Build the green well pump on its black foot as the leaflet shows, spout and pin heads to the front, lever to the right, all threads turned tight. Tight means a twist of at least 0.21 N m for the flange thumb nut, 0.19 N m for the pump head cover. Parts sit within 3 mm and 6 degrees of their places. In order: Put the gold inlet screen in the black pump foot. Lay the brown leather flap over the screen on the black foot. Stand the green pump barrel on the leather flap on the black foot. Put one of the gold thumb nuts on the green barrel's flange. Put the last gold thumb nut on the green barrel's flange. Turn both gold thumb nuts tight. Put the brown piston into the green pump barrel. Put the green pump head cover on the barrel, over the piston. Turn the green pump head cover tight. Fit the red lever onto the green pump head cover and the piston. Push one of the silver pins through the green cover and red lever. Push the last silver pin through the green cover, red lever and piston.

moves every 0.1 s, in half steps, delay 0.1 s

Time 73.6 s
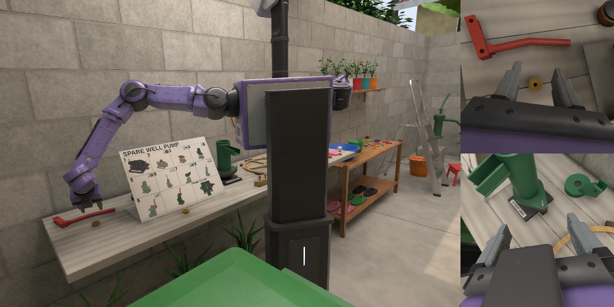C513 R527574612425564487483500598094e636501587 L362606486476576560593500537050e414502493

L501514498
hold
hold
hold
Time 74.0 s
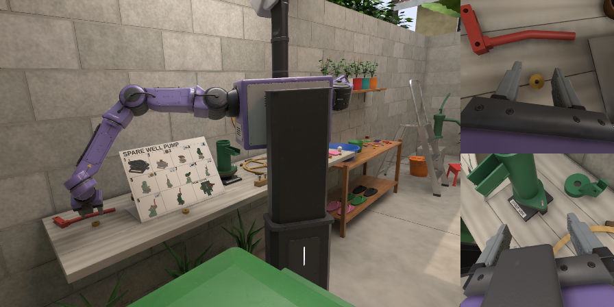C513 R527574612424564487483500598094e636501587 L362608485476576560593501537050e413503493

L503502500
L503508500498502499500
L507518497
L507528497
L508536496500500497500
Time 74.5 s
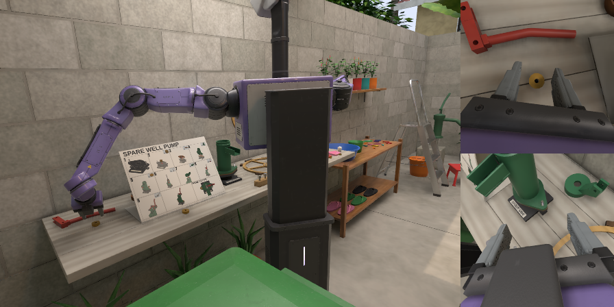C513 R527574613424564486483500598094e636501587 L362610485476577560593501536050e413504492

L508540496
L505534496
L504528498
hold
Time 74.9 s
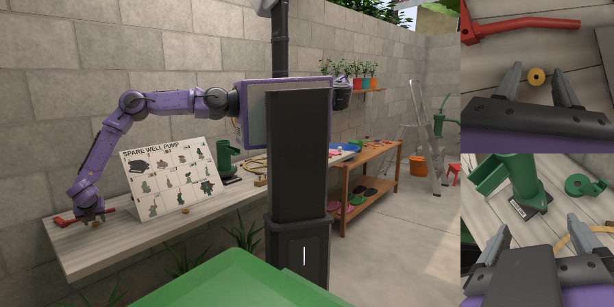C513 R527574612425564487483500598094e636501587 L363616484477577560593500536050e414509490

L500508500
hold
hold
hold
L500500500500500500462
